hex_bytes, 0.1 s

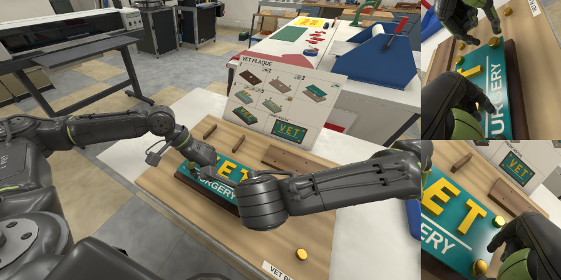R 113 435 216, 0 100 1, 51 -1 86, 20, tips 15 23 124, 15 71 125, 7 43 74, -10 40 66, -22 39 60. L -20 458 303, 1 100 1, -97 1 23, 19, tips 15 -23 124, 15 -70 125, 7 -43 74, -10 -40 66, -21 -39 59. Base. Camera 530, 0 70 72, 100 0 0

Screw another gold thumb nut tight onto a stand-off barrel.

7F58047FF809817737CCE800800800800800800800800800800800800800800800800800800800800800CC1800800800800800800800800800800800800800800800800800800
